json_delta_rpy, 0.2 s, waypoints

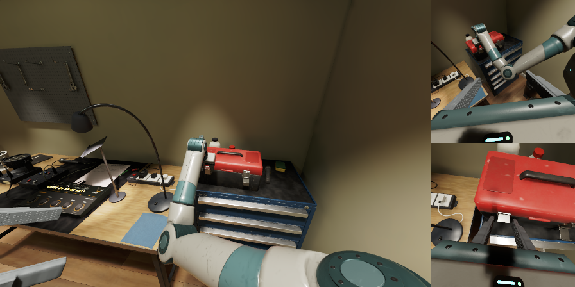R 726 -421 1038, 39 -42 -82, -73 -68 0, 52. L 427 81 1257, 14 -83 -54, -98 -19 3, 128. Camera 132 -53 1505, 74 -53 -40, -58 -81 0

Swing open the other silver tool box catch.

{"right": {"position": {"x": 2.8, "y": -3.7, "z": -7.0}, "rotation": {"roll": -0.1, "pitch": -0.2, "yaw": 0.1}}, "left": {"position": {"x": -0.3, "y": -0.2, "z": 0.1}, "rotation": {"roll": 0.0, "pitch": -0.1, "yaw": 0.0}}}
